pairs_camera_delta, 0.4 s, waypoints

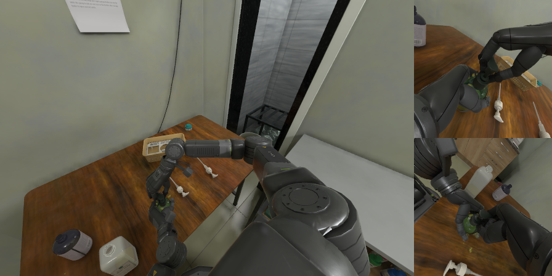R -187 240 577, -1 77 64, -74 42 -52, 0, tips 25 47 119, 21 55 123, 4 52 120, -13 58 121, -27 59 109. L -179 272 614, 14 -23 96, 99 13 -12, 23, tips 15 -25 122, 21 -62 124, 4 -65 124, -13 -76 121, -28 -89 109. Base. Head -42 38. Camera 675, 1 -78 -63

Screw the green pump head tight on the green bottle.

R: position x=+2 y=+2 z=-3 rotation rx=-0.5 ry=+0.0 rz=-0.2 thumb thumb_x=-9 thumb_y=+0 thumb_z=+1 index index_x=+0 index_y=-4 index_z=+0 middle middle_x=+0 middle_y=+3 middle_z=+3 ring ring_x=+0 ring_y=-4 ring_z=+0 little little_x=+0 little_y=-4 little_z=+0 | L: position x=-2 y=-2 z=+1 rotation rx=+0.1 ry=+0.2 rz=-0.4 grip=-17 thumb thumb_x=+3 thumb_y=-21 thumb_z=-6 index index_x=-1 index_y=+12 index_z=-4 middle middle_x=+0 middle_y=+5 middle_z=-1 ring ring_x=+0 ring_y=+3 ring_z=+0 little little_x=+0 little_y=+0 little_z=+0 | base forward=+0 left=+0 turn_left=+0.0
